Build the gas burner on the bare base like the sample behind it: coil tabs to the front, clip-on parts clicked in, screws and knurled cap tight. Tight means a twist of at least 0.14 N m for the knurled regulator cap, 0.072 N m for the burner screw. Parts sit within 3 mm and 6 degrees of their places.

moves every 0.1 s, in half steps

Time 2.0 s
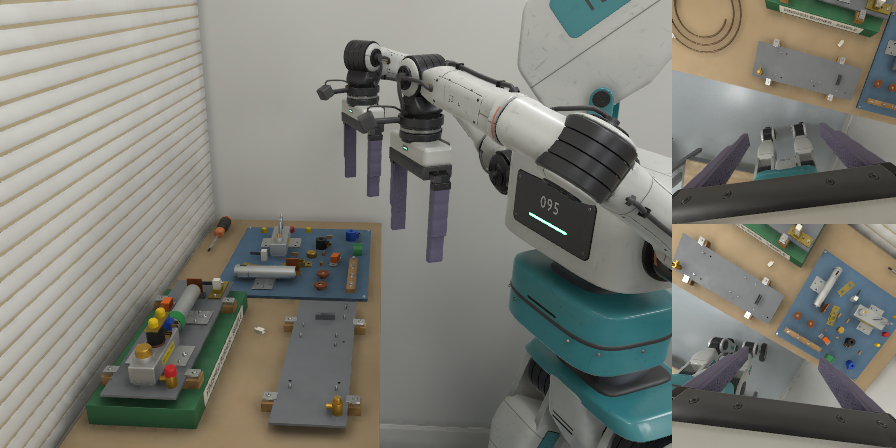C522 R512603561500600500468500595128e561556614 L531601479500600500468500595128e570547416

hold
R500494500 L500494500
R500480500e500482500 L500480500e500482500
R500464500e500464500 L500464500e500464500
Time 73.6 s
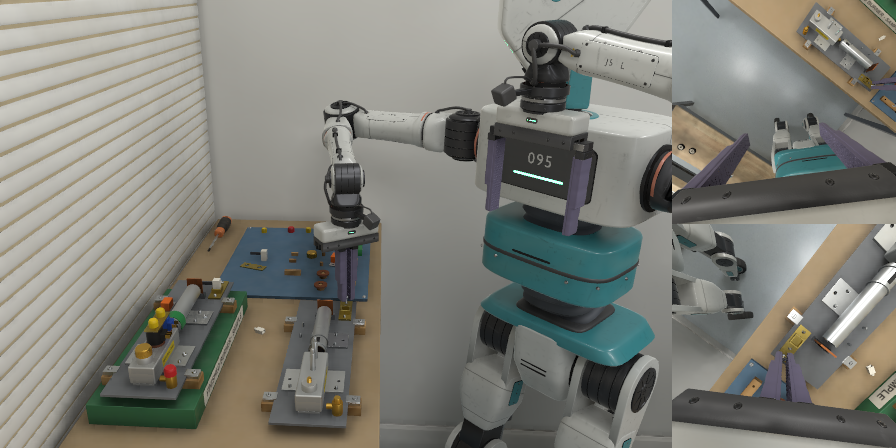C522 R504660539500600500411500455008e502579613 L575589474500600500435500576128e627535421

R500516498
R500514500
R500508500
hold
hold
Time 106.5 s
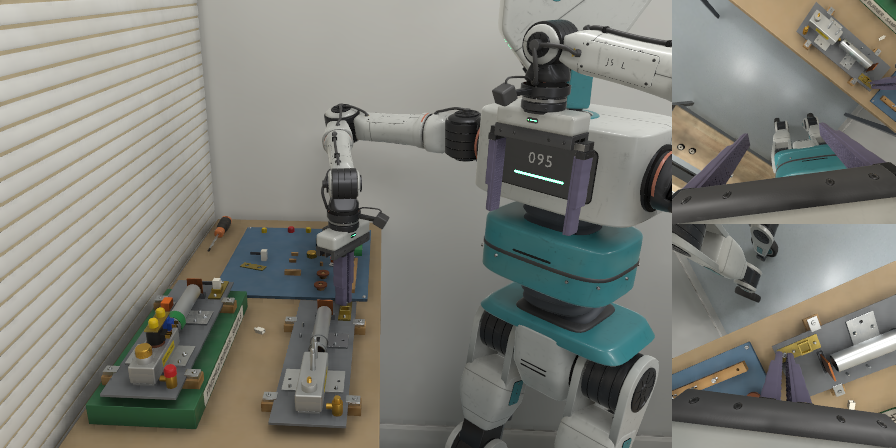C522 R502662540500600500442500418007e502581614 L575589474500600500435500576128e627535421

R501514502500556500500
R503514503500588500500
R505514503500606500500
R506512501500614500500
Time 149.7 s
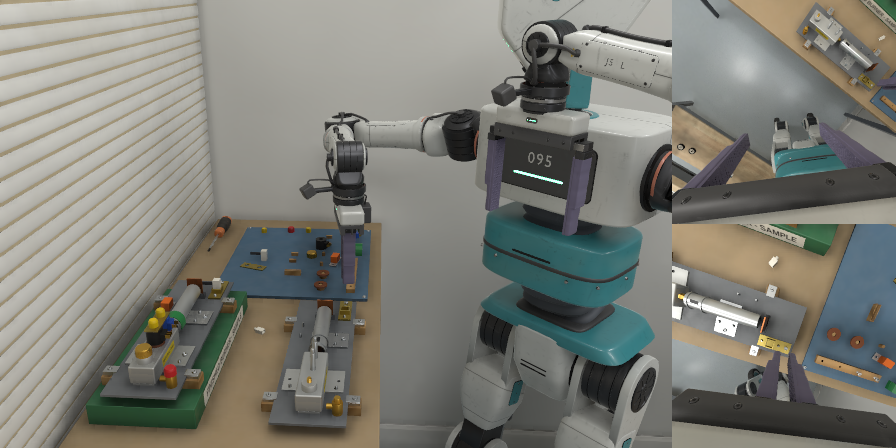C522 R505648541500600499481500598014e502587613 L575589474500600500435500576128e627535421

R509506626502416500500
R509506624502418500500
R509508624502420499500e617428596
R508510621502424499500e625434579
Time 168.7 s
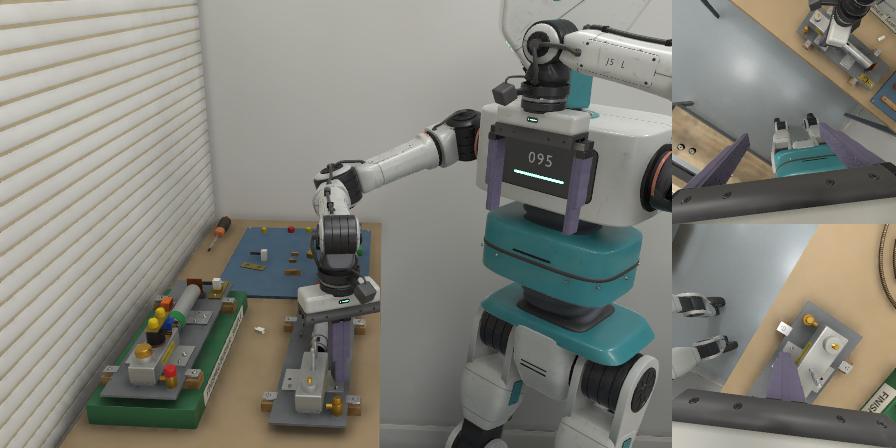C522 R500661470500600500403500476000e499599546 L575589474500600500435500576128e627535421

R500516500500618500500
R500516498500618498500
R500516498500618498500e507518498
R500516500500618500500e506518499
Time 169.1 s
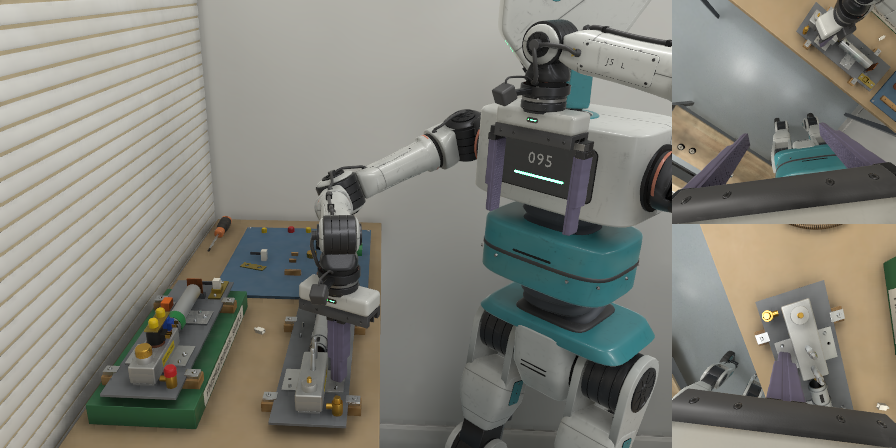C522 R500661470500600500418500558000e501602545 L575589474500600500435500576128e627535421

R498516500500618500500e508522500
R498516500500618498500e508520500
R498516500500620500500
R498516500500620500500
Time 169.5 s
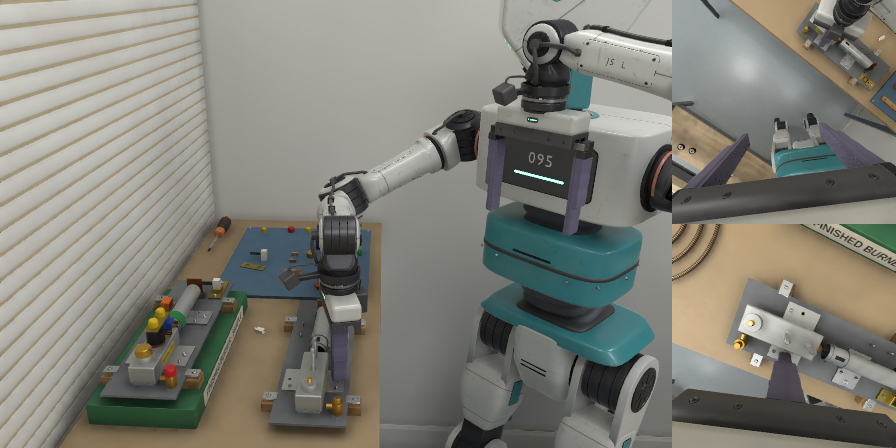C522 R500661470500600500491500600000e502605544 L575589474500600500435500576128e627535421

R498516500500618500500
R498516500500618500500
R498516500500618500500
R498516500500608500500e510520500
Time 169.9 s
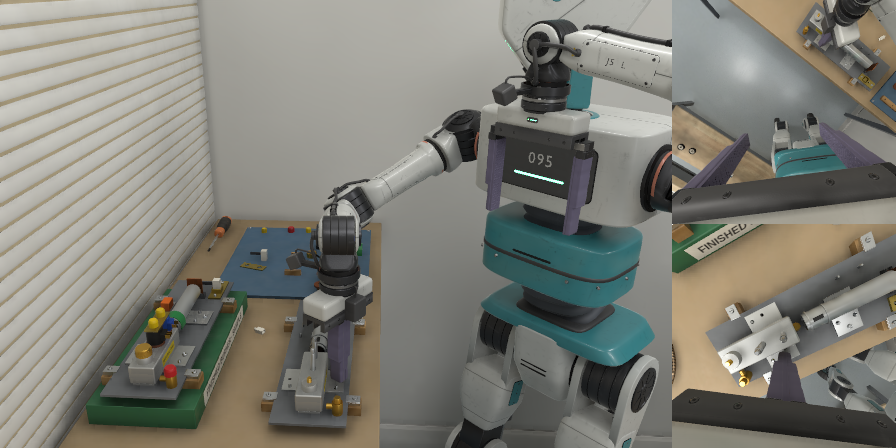C522 R500661470500600500569500572000e505610543 L575589474500600500435500576128e627535421

R498516500500592500500
R498516500500556500500
R500516500500522500500
hold
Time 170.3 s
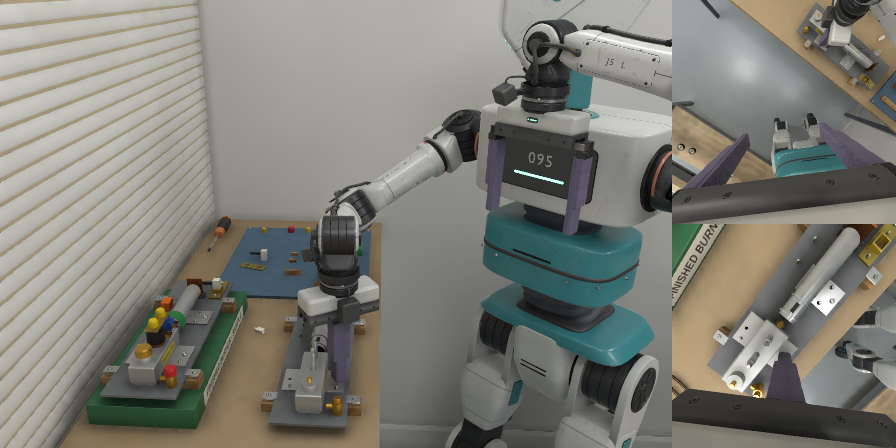C522 R500661470500600500589500545000e506612543 L575589474500600500435500576128e627535421

hold
R500504500500502500500
R500496500500496500500
R500494500500464500500
R500496500500428500500
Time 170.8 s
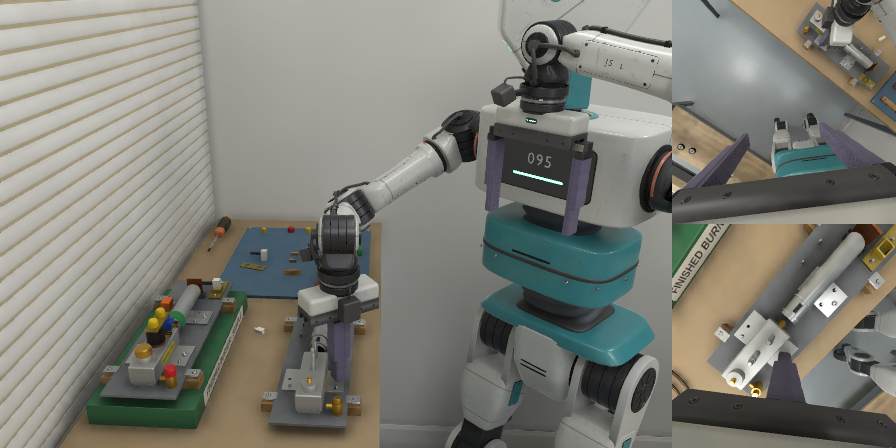C522 R500660470500600500583500555000e505611543 L575589474500600500435500576128e627536421

R500500500500402500500
R498500500500390500500
R500500500500384500500
R500500500500384500500e486476505
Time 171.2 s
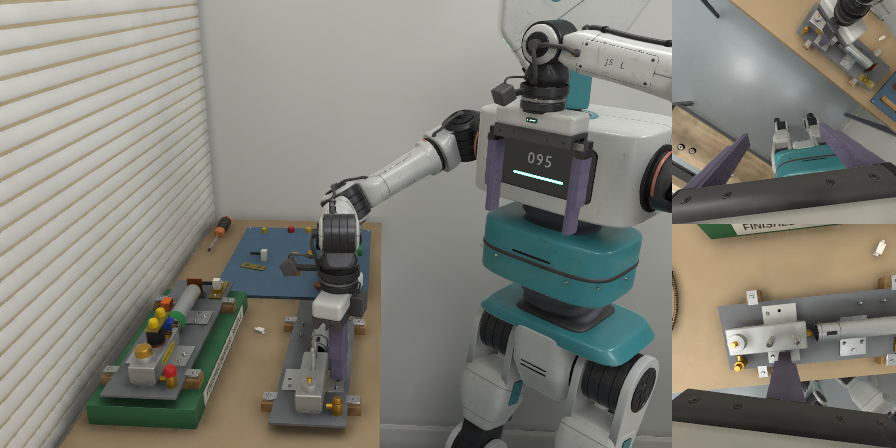C522 R500660470499600500520500598000e503608544 L575589474500600500435500576128e627535421

R500500500500384498500
R498500500500384498500
R500502500500384500500
R500500500500384500500
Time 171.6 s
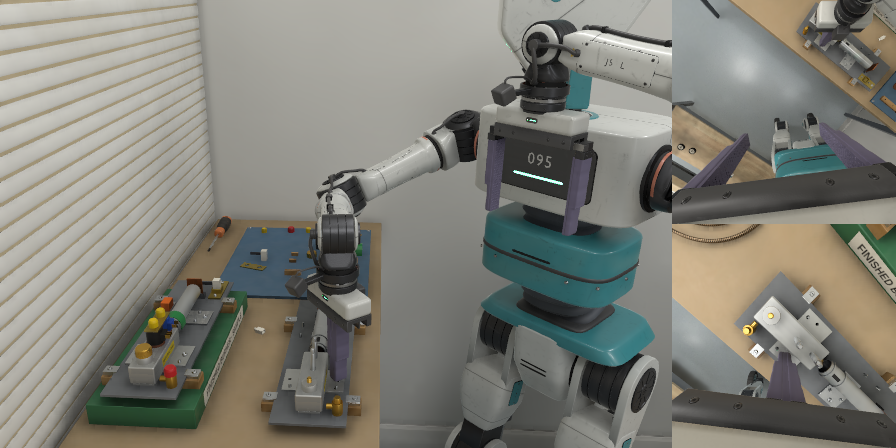C522 R500660470500600500438500578000e501604545 L575589474500600500435500576128e627536421

R502500500500382500500
R500500500500382500500e493482502
R500500500500384500500
R498500500500384500500
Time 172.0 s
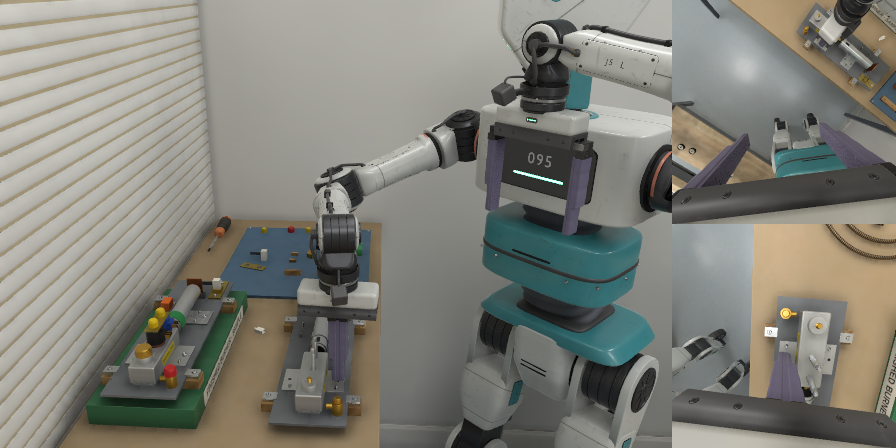C522 R500660470500600500400500502000e500600545 L575589474500600500435500576128e627535421

R500500500500384500500
R500500500500384500500e495486503
R500500500500384500500
R500500500500384502500
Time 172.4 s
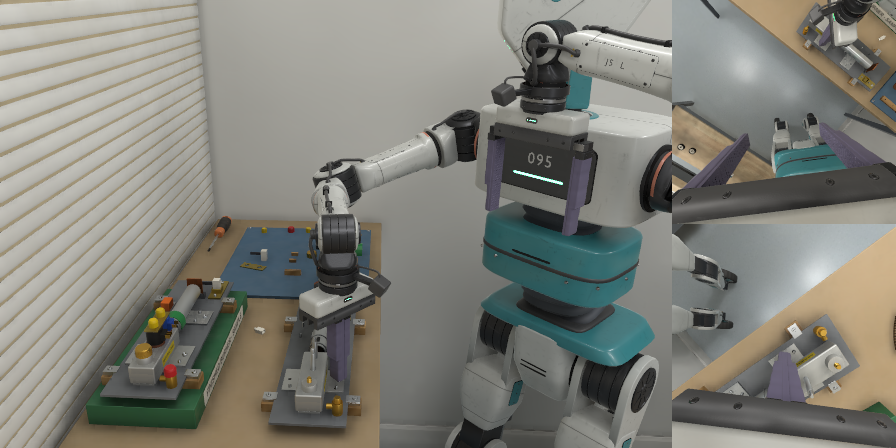C522 R500660470500600500434500425000e499598545 L575589474500600500435500576128e627535421

R502502500500384500500
R500502500500382500500e496484501
R498500500500382500500
R500498500500384500500
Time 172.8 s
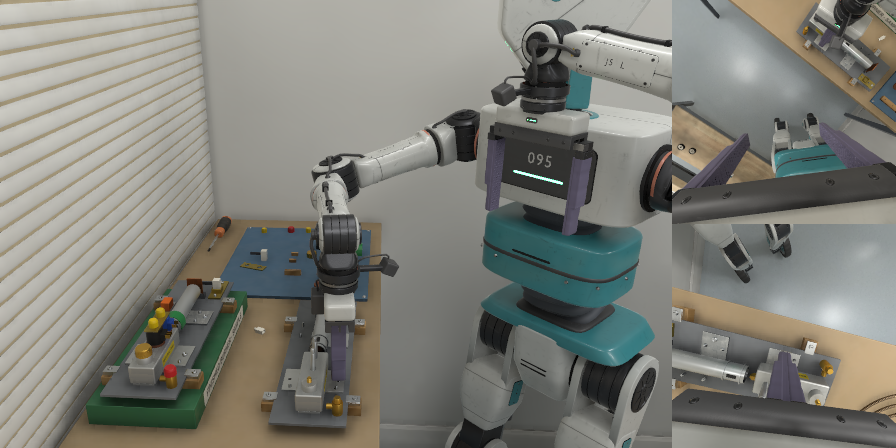C522 R500660470500600500515500401000e498595545 L575589474500600500435500576128e627535421

R500500500500384500500
R500500500500386500500
R500500500500394500500
R500502500500410500500
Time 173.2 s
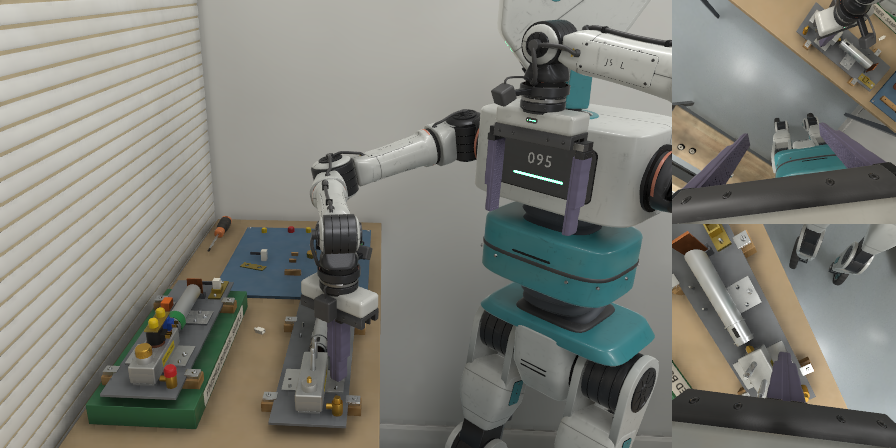C522 R500660470500600500584500445000e498594545 L575589474500600500435500576128e627535421

R500510500500450500500
R500518500500496498500
R500516500500542498500e500502498
R500516500500576500500
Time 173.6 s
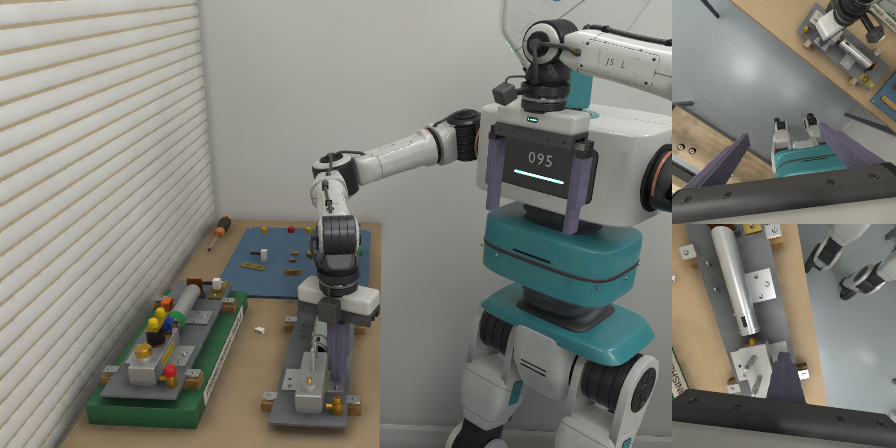C522 R500661470500600500588500453000e498593545 L575589474500600500435500576128e627535421

R500516500500600500500
R500516500500612500500
R500516500500616500500
R500516500500618498500
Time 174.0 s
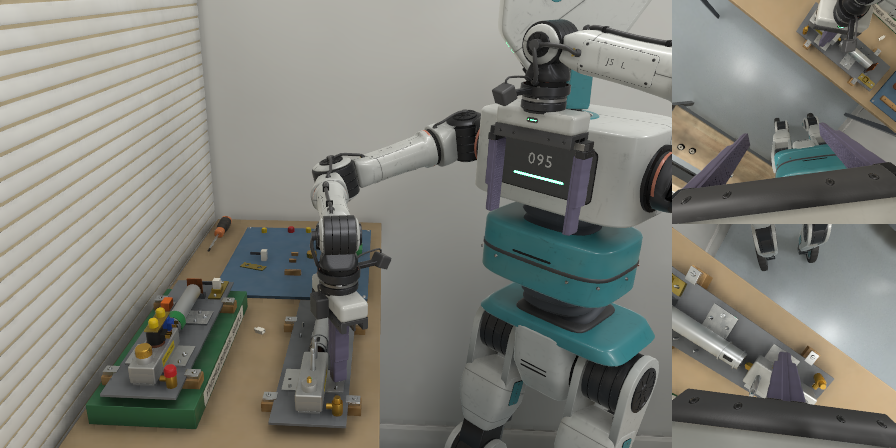C522 R500661470500600500530500405000e498595545 L575589474500600500435500576128e627536421

R500516500500618498500e504514501
R500516500500618500500e504514501
R500516498500618500500e504516501
R500516498500618500500
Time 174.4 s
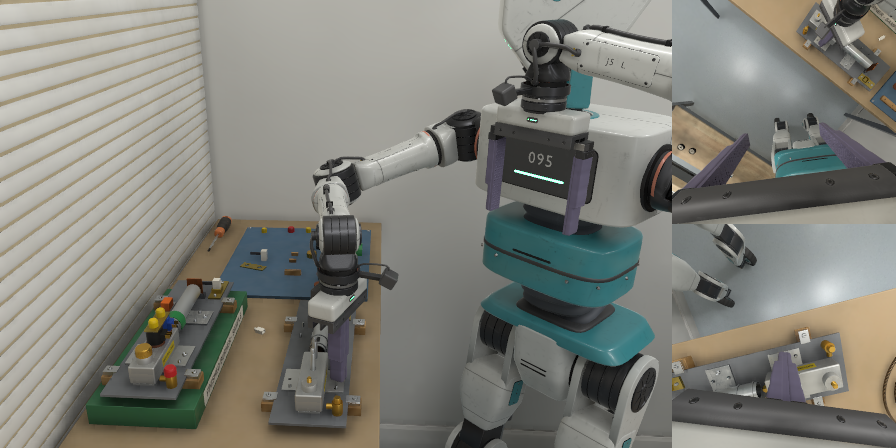C522 R500661471500600500447500415000e499597546 L575589474500600500435500576128e627536421

R500516498500620500500
R500516498500620500500
R500516498500618500500
R500516498500618500500e506516499
